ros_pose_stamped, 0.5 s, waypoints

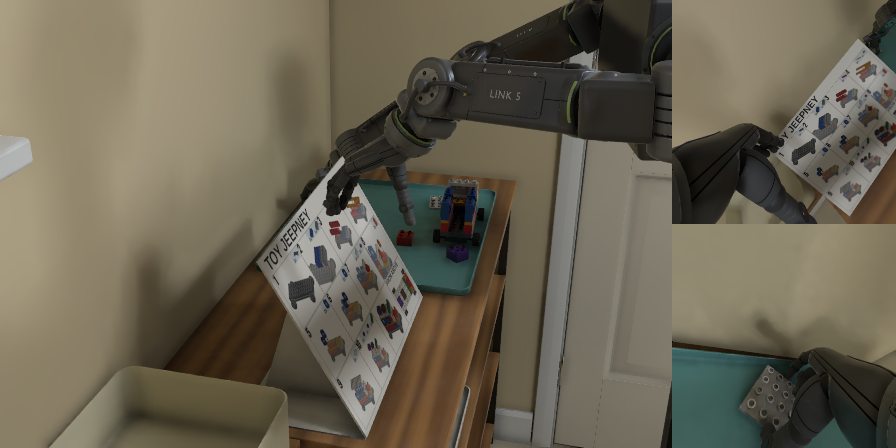R 621 -451 795, 9 8 -99, 64 -77 0, 40, tips 13 3 97, 13 76 99, 5 36 62, -8 34 55, -18 33 50. L 483 258 1119, 0 0 -100, -91 42 0, 81, tips 13 10 103, 18 -89 104, 3 -90 105, -11 -90 102, -24 -88 86. Base. Camera 465 1296 1570, 6 -91 -41, -100 -6 -1
right_pose: {position: {x: 0.6207, y: -0.4505, z: 0.7949}, orientation: {x: -0.938, y: -0.340, z: -0.057, w: 0.022}}
right_gripper: {position: 0.0404}
right_thumb: {thumb_x: 0.0128, thumb_y: 0.0030, thumb_z: 0.0974}
right_index: {index_x: 0.0131, index_y: 0.0758, index_z: 0.0989}
right_middle: {middle_x: 0.0052, middle_y: 0.0363, middle_z: 0.0621}
right_ring: {ring_x: -0.0081, ring_y: 0.0338, ring_z: 0.0553}
right_little: {little_x: -0.0182, little_y: 0.0333, little_z: 0.0501}
left_pose: {position: {x: 0.4828, y: 0.2585, z: 1.1186}, orientation: {x: -0.537, y: 0.844, z: 0.000, w: 0.000}}
left_gripper: {position: 0.0806}
left_thumb: {thumb_x: 0.0127, thumb_y: 0.0104, thumb_z: 0.1033}
left_index: {index_x: 0.0177, index_y: -0.0891, index_z: 0.1042}
left_middle: {middle_x: 0.0033, middle_y: -0.0896, middle_z: 0.1052}
left_ring: {ring_x: -0.0105, ring_y: -0.0901, ring_z: 0.1021}
left_little: {little_x: -0.0236, little_y: -0.0879, little_z: 0.0857}
base: {forward: 0.0000, left: 0.0000, turn_left: 0.000}

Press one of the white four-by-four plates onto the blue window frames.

right_pose: {position: {x: 0.6203, y: -0.4499, z: 0.7876}, orientation: {x: -0.938, y: -0.341, z: -0.057, w: 0.021}}
right_gripper: {position: 0.0375}
right_thumb: {thumb_x: 0.0129, thumb_y: 0.0059, thumb_z: 0.0972}
right_index: {index_x: 0.0131, index_y: 0.0726, index_z: 0.0987}
right_middle: {middle_x: 0.0049, middle_y: 0.0363, middle_z: 0.0629}
right_ring: {ring_x: -0.0081, ring_y: 0.0336, ring_z: 0.0561}
right_little: {little_x: -0.0181, little_y: 0.0333, little_z: 0.0501}
left_pose: {position: {x: 0.4827, y: 0.2590, z: 1.1185}, orientation: {x: -0.537, y: 0.844, z: 0.000, w: 0.000}}
base: {forward: 0.0000, left: 0.0001, turn_left: 0.000}
